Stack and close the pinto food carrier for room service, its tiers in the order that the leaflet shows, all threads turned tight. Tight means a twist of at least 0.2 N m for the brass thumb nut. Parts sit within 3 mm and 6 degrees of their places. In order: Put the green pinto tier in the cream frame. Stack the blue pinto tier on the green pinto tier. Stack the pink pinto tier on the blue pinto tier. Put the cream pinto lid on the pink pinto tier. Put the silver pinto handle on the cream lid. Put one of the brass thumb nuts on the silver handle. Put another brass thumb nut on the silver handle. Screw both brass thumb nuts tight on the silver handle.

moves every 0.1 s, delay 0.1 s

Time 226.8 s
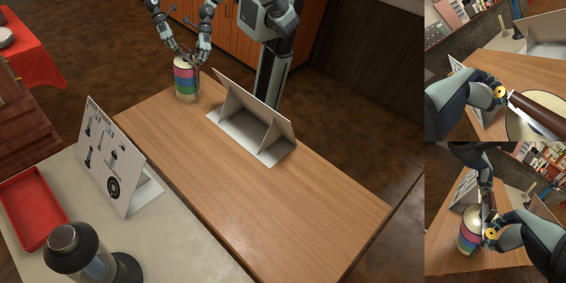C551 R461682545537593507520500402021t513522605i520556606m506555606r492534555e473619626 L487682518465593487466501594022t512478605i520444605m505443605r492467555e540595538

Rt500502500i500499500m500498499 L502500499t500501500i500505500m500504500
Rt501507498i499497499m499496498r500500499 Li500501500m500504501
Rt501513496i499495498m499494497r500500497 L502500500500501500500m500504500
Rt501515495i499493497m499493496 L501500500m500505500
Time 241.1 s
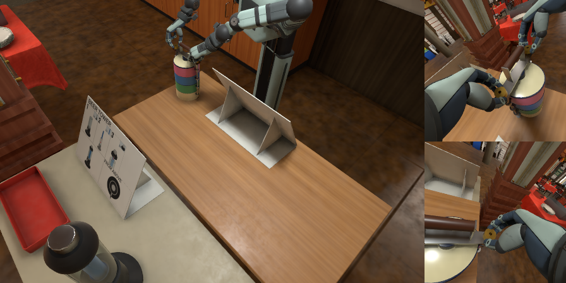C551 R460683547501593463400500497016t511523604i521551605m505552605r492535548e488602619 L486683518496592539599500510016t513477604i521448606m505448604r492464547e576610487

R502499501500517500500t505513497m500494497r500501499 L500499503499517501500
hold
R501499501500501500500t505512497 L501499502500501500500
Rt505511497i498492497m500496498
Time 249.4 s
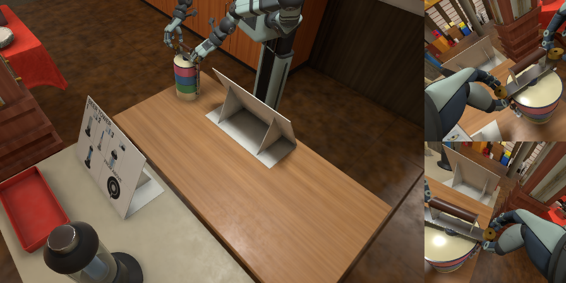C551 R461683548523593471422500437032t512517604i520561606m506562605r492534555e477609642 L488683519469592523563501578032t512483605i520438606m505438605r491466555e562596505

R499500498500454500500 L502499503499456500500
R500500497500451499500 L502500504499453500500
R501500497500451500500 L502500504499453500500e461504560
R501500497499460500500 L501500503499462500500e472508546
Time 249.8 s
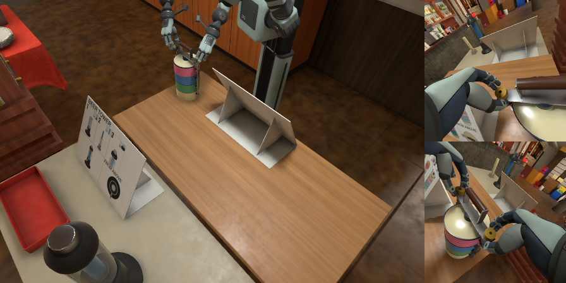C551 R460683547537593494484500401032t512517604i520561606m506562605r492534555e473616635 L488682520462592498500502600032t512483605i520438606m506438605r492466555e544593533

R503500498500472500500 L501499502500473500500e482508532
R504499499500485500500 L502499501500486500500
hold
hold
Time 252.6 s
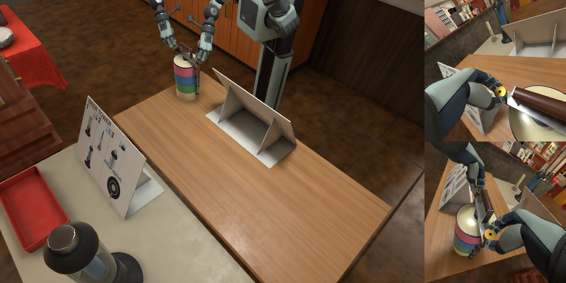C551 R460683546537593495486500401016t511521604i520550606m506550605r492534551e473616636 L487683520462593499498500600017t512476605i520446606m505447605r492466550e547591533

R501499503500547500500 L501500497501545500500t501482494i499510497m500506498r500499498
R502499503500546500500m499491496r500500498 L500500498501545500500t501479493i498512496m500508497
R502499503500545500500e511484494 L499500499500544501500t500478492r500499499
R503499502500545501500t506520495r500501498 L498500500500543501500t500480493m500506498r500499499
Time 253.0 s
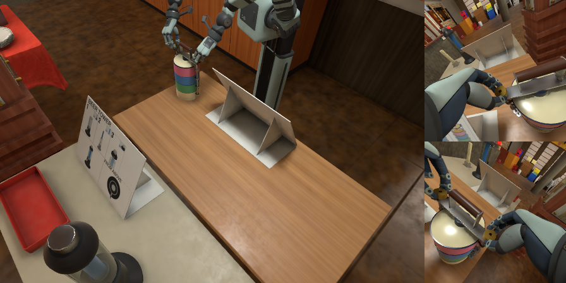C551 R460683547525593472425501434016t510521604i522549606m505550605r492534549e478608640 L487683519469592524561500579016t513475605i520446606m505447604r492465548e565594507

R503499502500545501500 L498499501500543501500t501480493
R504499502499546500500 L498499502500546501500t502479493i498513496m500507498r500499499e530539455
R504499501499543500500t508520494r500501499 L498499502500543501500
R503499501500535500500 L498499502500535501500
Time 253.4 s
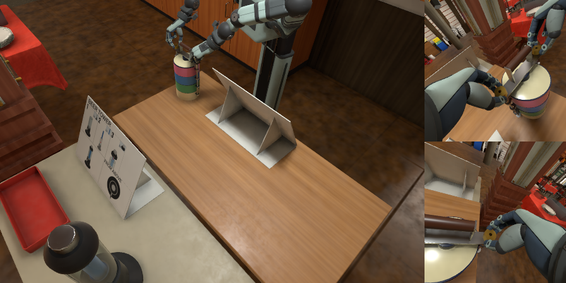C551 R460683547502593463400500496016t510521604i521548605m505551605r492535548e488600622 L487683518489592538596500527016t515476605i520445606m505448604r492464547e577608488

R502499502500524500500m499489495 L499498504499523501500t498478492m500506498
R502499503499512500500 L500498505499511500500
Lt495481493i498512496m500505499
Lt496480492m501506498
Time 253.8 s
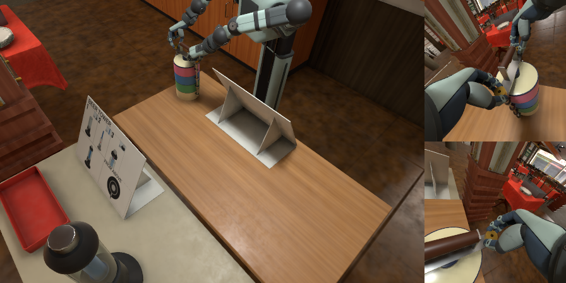C551 R460683548493593463402500517014t511522604i521547605m505551605r492536547e493600614 L486683519497592539600501506016t515475605i521447606m504447605r492464547e577610487

Lt497479492i498512496m501507498
hold
Lm500508497
R501499503500500500500
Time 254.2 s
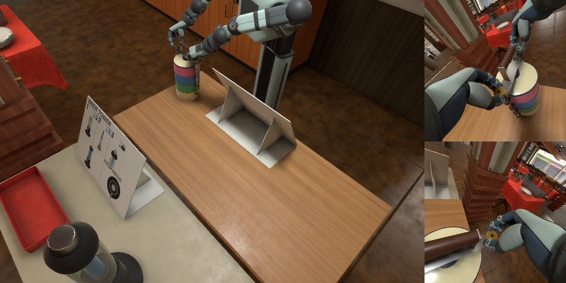C551 R460683548493593463401500517014t512522604i521547605m505551605r492536547e493600614 L486683519497592539600501506016t514475605i521447606m505446605r492464547e577610487

hold
R501498503
hold
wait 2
Rt504513497i498494498m500492497 Lt498487496i498508498m500506499
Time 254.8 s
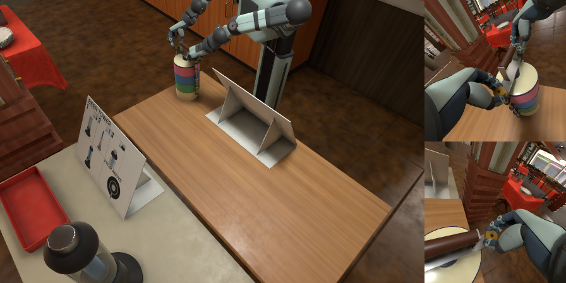C551 R460683548493593463401500517014t512522604i521547605m505551605r492536547e493600614 L486683519497592539600501506016t513475605i521447606m505446605r492464547e577610487

R501498502500501500500t501503499i499499499m500498499 L502499502500501500500t499497500i500502500m500501500
Rt500499500i500501500m500501500 Lt500501500i500499500m500499500
R501499502500501500500
Rm500501500 L501499501t500501499i500500499m500500499
R502499503t500499500i500501500 Lt500501500i500500499m500500499
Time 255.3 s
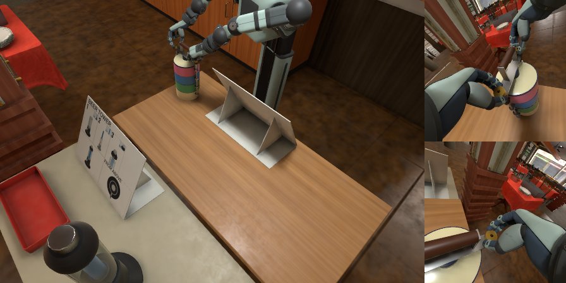C551 R460683548493593464402500518018t512520604i521549605m505553606r492536547e493600613 L486683519497592539600501506019t514476605i521445606m505444605r492464547e577610487

R503499503500498500500t500497500i500504500m500503500 L501499500500498500500t500504500i500497500m500497500
R503499504500496500500t501494500i501511500m500508500r500499503 L501499500500496500500t500507500i500492499m500493500r500501503
R502499504499489500500t501495500i499514499m500509499r500499504 L501499500500491500500i499492499m500493500r500501504
R501499503499480500500t501498500i498512498m500506499r500499504 L501499501500484500500t499503499i498495499m500497500r500501504
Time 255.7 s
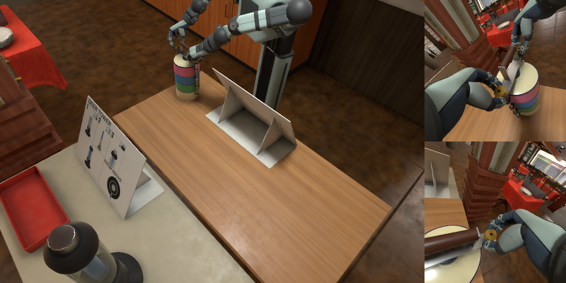C551 R461683549495593463401500513029t512516604i522557605m505559606r492535549e492599617 L487683519495592539599501510029t513481605i521439605m505439605r492464548e577610487

R499500503500470500500t500501500i498504500m500502500r500499505 L501499503500475500500t499501500i499500500r500501505
R497500502500461500500t500502500i499499501r500499504e470515549 L502500503499468500500m500502500r500501504
R497499501500457500500i500497501 L502500503499465499500r500501504
R497499501500457500500r500500502 L502500504500465499500
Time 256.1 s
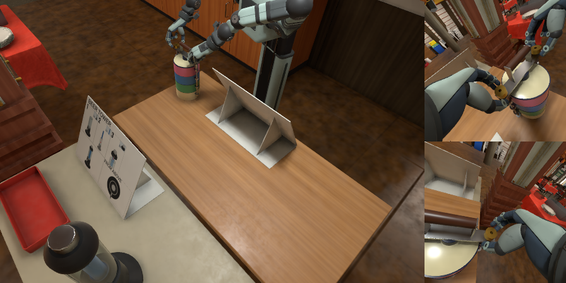C551 R462683549514593466407500464034t512516604i520563605m505562605r492534554e481604637 L487683519480592533587501549033t513483605i520438605m505438605r492466554e573602495

R498499499499457500500 L502500503500464500500
R499500498499458500500 L502499501499465501500
R499499499500466500500 L502499502499472501500
R500499499500475500500 L502499502500479500500
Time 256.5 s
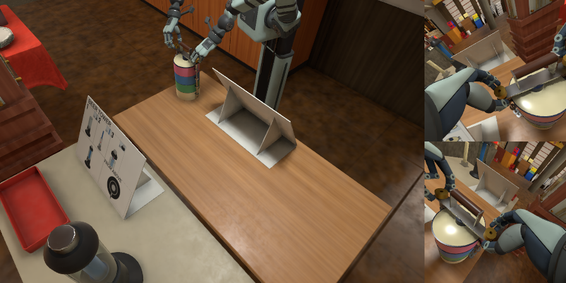C551 R461683549532593480446500416033t513517604i520562605m505562605r492534556e475612644 L487683520466592519552502585032t513483605i520438605m505439605r492466556e559591515

R502499499500486500500 L502499500500488500500
hold
hold
hold
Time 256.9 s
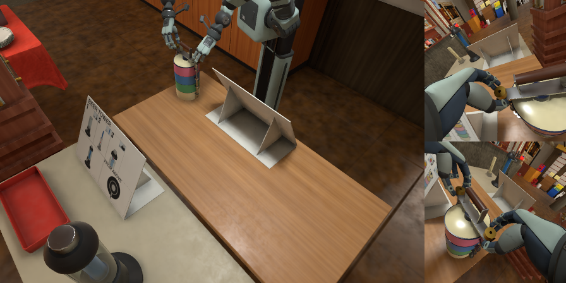C551 R461683549535593486462500408033t513517604i520562605m505562605r492534556e474613643 L487682520464592514539502592032t513483605i520438605m505439605r492466556e556590520

hold
hold
R500500500 L501500501
R501500499
hold
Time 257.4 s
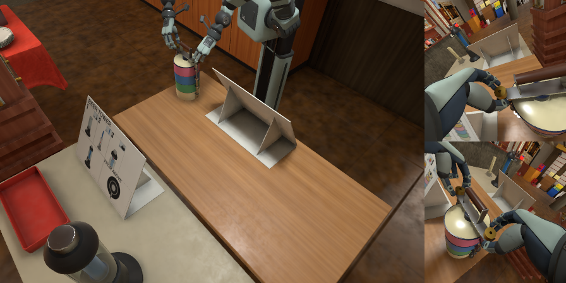C551 R461683549535593486461500408033t513517604i520562605m505562605r492534556e474613642 L487683520464592514539502592032t513483605i520438605m505439605r492466556e556590520

hold
hold
R501500500500500501500t500503500i500496500m500496500 L501499501501500500500t500496500i500502501m500503501
Rt500505500i500495500m500495500 L501499501501500499500t500495500i500504501m500504501
R501499499500500501500i500495500m500495500 Lt500495500i500505500m500505500
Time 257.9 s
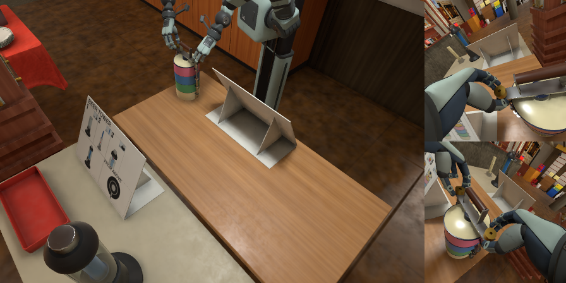C551 R461683548534593486461500408027t513519604i520559605m505559605r492534556e474613642 L487682520465592514539501592028t513480605i520439606m505440606r492466556e556590519

Rt500504500i500495500m500495500 L500500500t500495500i500507500m500500499
R500499499t500499500i500495500m500495500 L500500500t500495500i500507500e499504494
Ri500495500m500495500 L500500500500501500500t500500499i500502500m500501500e499504494
Ri500494500m501495500 Lt501493498i499504498m500505499r500500499
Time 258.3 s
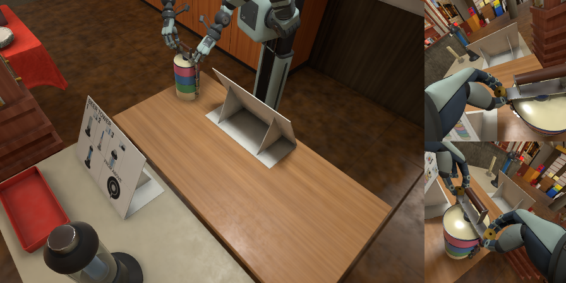C551 R461683548534593486461500408022t513519605i520553606m505553605r492534556e475613642 L486683520465593515540500592022t513477605i521444606m505441605r492466556e557591518

Ri500499500m501495500 L501499500t502485495i498507497m500509498r500500497
Rt500502500i500499500m500499500 Lt502480494i498509497m500510497
Rt501510498i499496498m499497498r500500499 L502499501500502500500
Rt501516496i498492497m499494496r500500497 L501499500500510501500t502484495i499507498r500500498
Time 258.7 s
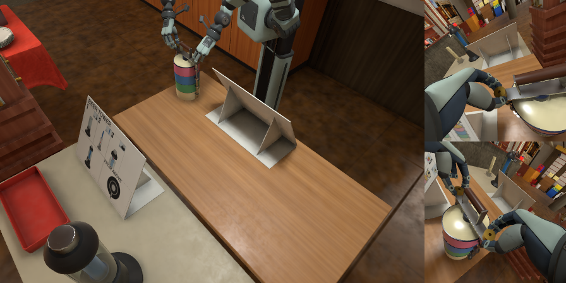C551 R461683548534593486461500408020t513519605i520552606m505551606r492534556e475613642 L486683520466593515541500591020t513476604i520445605m506441606r492466553e557591518

L501499499501520501500t501488497i499506499m499509497r500500498
Rt501515496i498491497m500493497 L501499498501530500500t502486496i499507498r500500498
Rt501516496i499490497m500492497r500500498 L500499498500538500500t501484494i499508497m499509496r500500498
Rt501517496r500500498 L499498498500536501500t500483494m500509496r500500498
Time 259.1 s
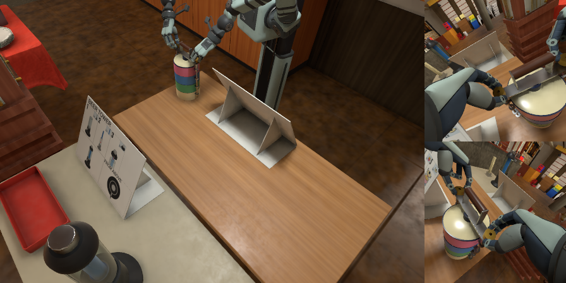C551 R461683548534593486461500408018t513521604i520551605m505551605r492534552e474613642 L486683520475593528575500566017t516475604i519446605m505444605r492466550e569598500

Rt501518495r500500498 L499498499500529501500t497483494r500500498
Ri498491497r500500498 L500497500500518501500t495483494m500506498r500499498
Rt501520494r500500498 L500497501500508501500t492483494m500505499
Rr500500498
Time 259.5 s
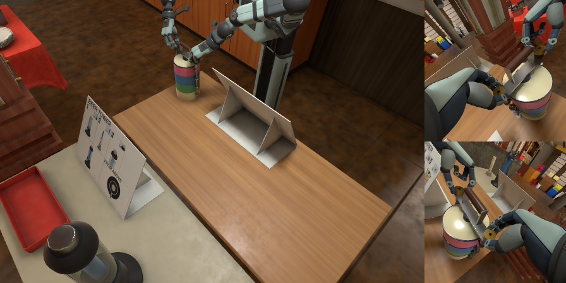C551 R461683548534593486461500408017t513520604i520550605m505550605r492534550e475613642 L486683519483592534590501543016t519475604i519447604m505446604r492465548e575605492

Ri498490496m500492496r500501498 Lt491482493i500507498r500499499
hold
Lt490483493
hold
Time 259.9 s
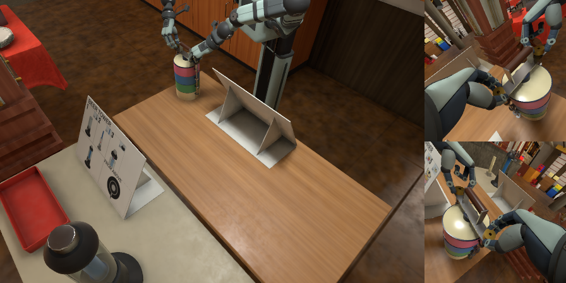C551 R461683548534593486461500408017t513520604i521550605m506550605r492535548e475613642 L486683519483592534590501543016t517475604i520447604m504445604r492464547e575605492

Rt501520494r499501499 L501496501
Rt501517495i498492497m499493497
Rt501514496i498493498m499495498
Rt501516495m499494497
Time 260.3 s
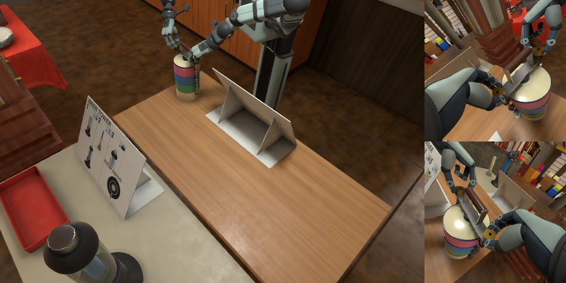C551 R461683548534593486461500408018t513520604i520551605m505550605r491536547e475613642 L486683519483592534590501543016t514474604i520447605m504444605r492464547e575604492

Rt501519495i498491497m500493497 Lt493484494m501508497r500499500
Rt501514497i499493498m500495498 Lt495489496i499504499m501506498
R500499501500501500500t500504499i500498499m500499499 L502497501500501500500t498497499i500501500m500502500r499500500
Rt500499500i500501500m500501500 L502497501500502500500t500501500i500499500m500499500r500501500
R501499501499501500500
Rt500499500i500501500m500501500 L501498501m500499500
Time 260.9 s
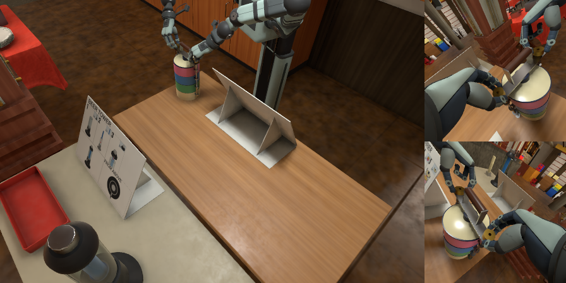C551 R461683547534593485460500408021t513518605i521552606m505551605r491536547e475613642 L486682519483592535591501542021t515477604i520445605m504442605r492465547e576604492

Ri500501500m500502500 Lt500500499i500499500
Rt500497500i500504500m500504500 L501500500t500503500i500497500m500497500
R502500502500498500500t500495500i500509500m500509500r500499503 L502500499500499499500t499506500i500495500m500495499r500501503
R502500503t500497500m500508500r500499504 L503500499500495499500t498507500i500495500m501495499r500501504
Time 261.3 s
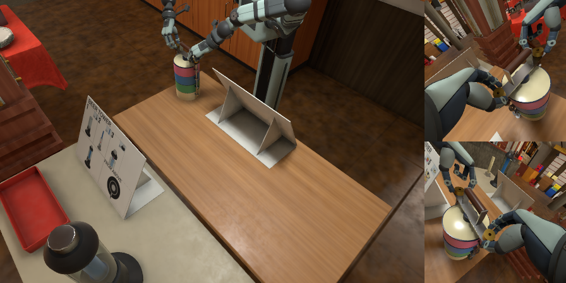C551 R461683548534593485462499408031t513514605i521558606m505558605r491535549e474613642 L486682519483592534590500543028t514481604i520441605m504438605r492465549e576604492

R502499503500498501500t500499500m500506500r500499504 L503500500500488500500t498504500m501499500r500502505
Rt500502500i499502500r501499505 L502499501500480500500r500501505
R501499502500499500500t500503500 L502500502500470500500r500500504
Rr500499503 L502500503499464500500
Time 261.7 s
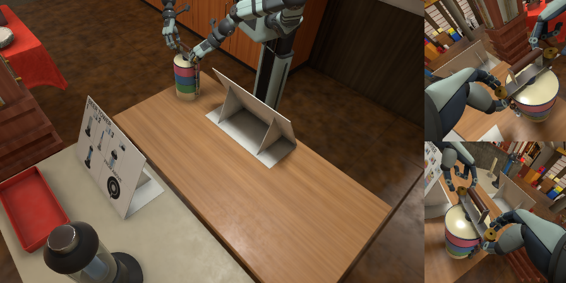C551 R462683548534593486463499407033t513516605i520562606m505562605r492534554e475613643 L487682519474592528574500567032t513483604i520439605m505438605r492467554e570598500

R500500502500499500500r500500502 L502499503499469500500e465481543
L501499503500477500500r500500501
L502500501500487500500
hold
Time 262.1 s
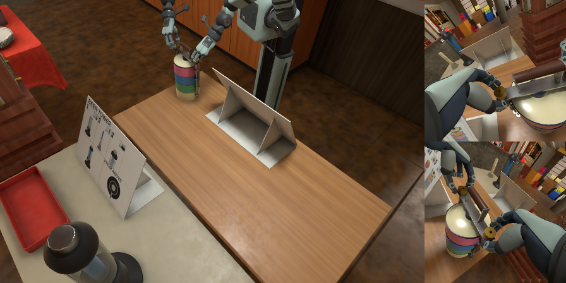C551 R461683549534593486464499407032t513517604i520562606m505562605r492534555e474613642 L487682519466593517546501589032t513483604i520439605m505438605r492466555e559591515

hold
L501499500
hold
hold
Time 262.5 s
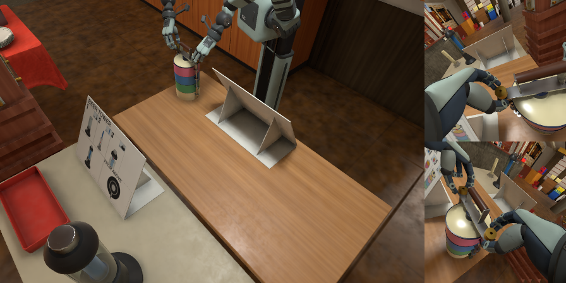C551 R461683548534593486464499407032t513517604i520562606m505562605r492534556e474613642 L487682519466593517546501589032t513483604i520439605m505438605r492466555e559591515

L501500501
R501499500 L501501500
L501501500
hold
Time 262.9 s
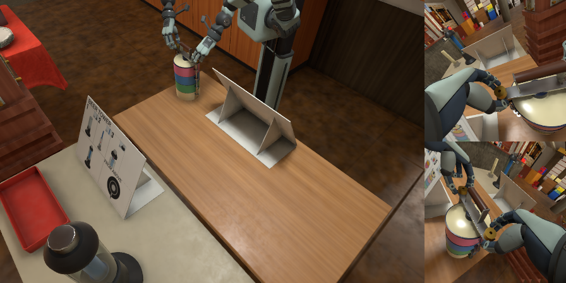C551 R461683548534593486464499407032t513517604i520562606m505562605r492534556e474613642 L487682519466593517546501589032t513483604i520439605m505438605r492466555e559591515

hold
Rt500502500i500497500m500498500 Lt500499500i499501500m500502500
R501499500500500499500t500505500i500494500m500495500 L501499500t500496500i499504500m500505500
R501499499 L500499499500501501500
Rt499505500i500494500m500495500 Lt500496500i500504500m500505500
R501500499t499504500i500494500m500495500 L501500499t500497500i500504500m500505500
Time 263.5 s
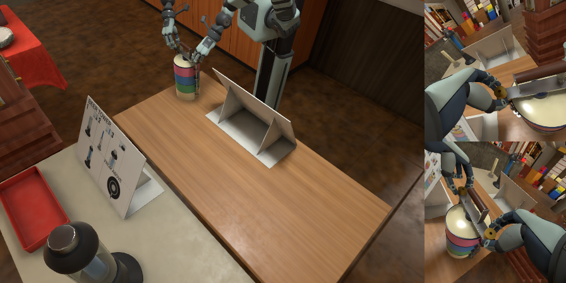C551 R461683548535593486464500407023t513521605i520556606m505557605r492534556e474613642 L486682519466592517547501588025t513480604i519442605m505442605r492466555e559592514

Rt500499500i500494500m500495500 Lt500497500m500505500
Ri500499499m500495500 Lt500497500i500504500m500505500
Rt500503499i500497499m500500499 Lt500501500i500499500m500501500
Rt501512498i499495499m500498499r500500499 L500500501t500493498i500502499m500503498r500500499
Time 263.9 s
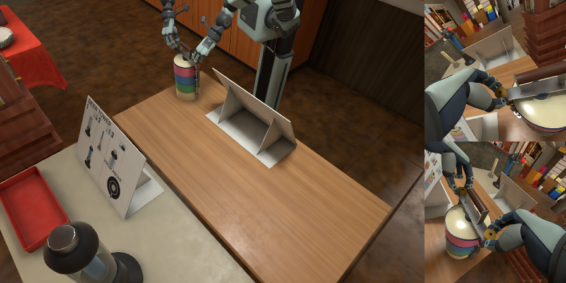C551 R461683548535593486464500407021t513519605i520553606m505552605r492534556e474613642 L486682518466592517547501588020t513479604i520446605m505446606r492466555e559592514

Rt501519496i499491498m500495498r500500497 L500500501500502500500t501485496i499505498m500506497r500500497
Rt501520494i499490497m500493497 L500500501500510500500t502480494i499508498m500508497
Rt501520494i498489496m499491497 L500499500500520500500t502482495i499508498
Ri498488496m499491496r500500498 L499499499501531500500i499509498m499509497r500500498
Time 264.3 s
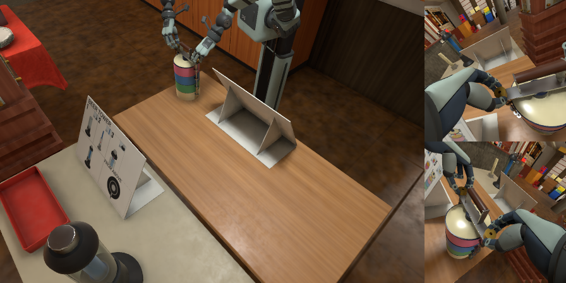C551 R461683548535593486464500407017t513522605i521552606m505553605r492534553e474614642 L486682519469593522560501580017t514476604i520445605m505447605r492466553e563594508

Rr500500498 L498499499501539500500t500483494i499510497r500500498
Rt502521493m500491496r500500498 L498499499500536501500m500508497r500500498
R500499500r500500498 L499499500500529501500t496482494m501506498r500500498
R500499501500500500500m500492497r500500498 L500498501500518501500
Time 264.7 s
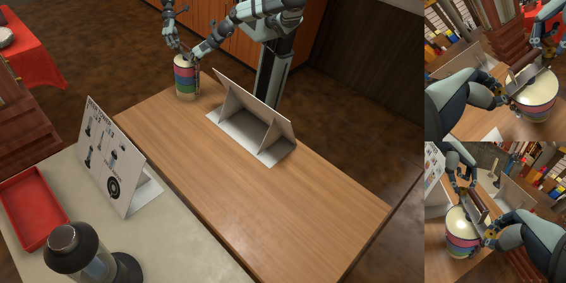C551 R461683548535593486464500407017t513522605i521551606m505552605r492534551e474613642 L486683518482592534589501545015t519476604i520448604m504450603r492466551e575605491

Rt501522493r500500498 L500498502500508501500t493482494i499507498m500504499r500500498
hold
Lt492482494r500499498
Rt501520494i498490497r500501499 L501498501500500500500t496485495i499506498
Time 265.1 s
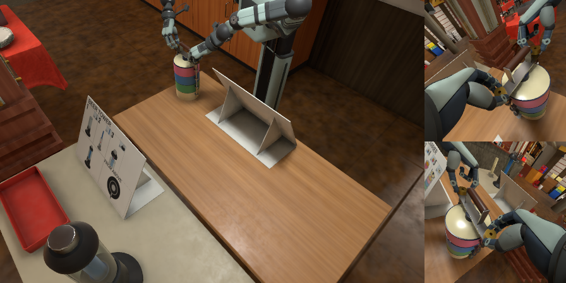C551 R461683548535593487464500407017t513522605i521551606m505552605r492534548e474613642 L486683518485592536594501535015t518476604i520447605m504450604r492466548e576606490

Rt500509498i499496499m500497499 Lt496493498i500503499m501502499r500499500
R501499501500501500500t500499500i500500499m500501500r500500501 L501498501500501500500t500501500i501500500m500501500r500501501
Ri500501500r500499501 Li500499500m500499500
Rm500501500 L501499501500501500500
Rt501500500i500501500m500501500 L501499502t499500500i499499500m500499500
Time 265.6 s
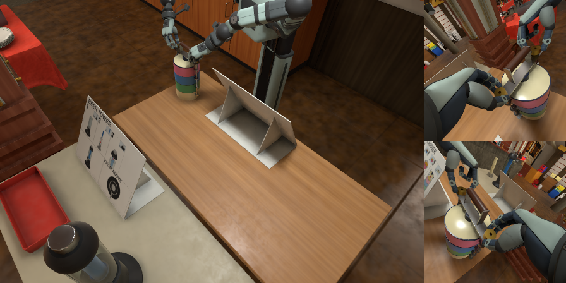C551 R461683548535593486463500407021t513520605i521553606m505553605r492534549e474613642 L486683518486592536594501534018t519478605i520446605m504448604r492466548e576606490

Rt501499500i500502500m500502500 Lt499501500i500498500m500498500
R501500501500499500500t500495500i500506500m500506500r500500501 L502499501500499500500t499505500i500494500m500493500r500500501
R501500502500498500500t500494500i499509500m500507500r500500503 L502499501500497500500t496506499i500494500m501490500r500500504
R501499502500498500500t499497499r500500505 L503500501500491500500t496504500m501492501r500500505
